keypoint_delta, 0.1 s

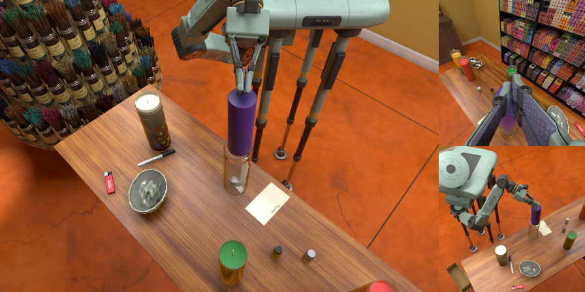R 44 410 427, -6 52 -85, -100 -5 4, 1. Camera 840, -1 82 57, 100 1 0

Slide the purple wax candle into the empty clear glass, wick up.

R501508500493500500502500500
